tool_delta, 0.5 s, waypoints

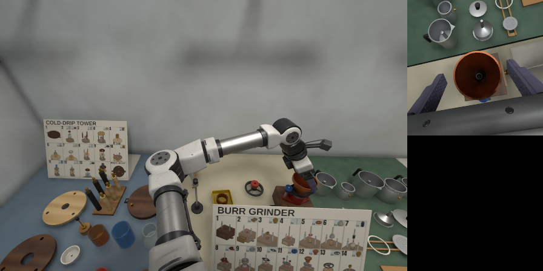R 366 486 417, 56 83 -2, -4 1 -100, 96. Base. Camera 1484, 0 60 80, 100 0 0

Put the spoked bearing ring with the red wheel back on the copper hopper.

R452458467500477500508 B500500500
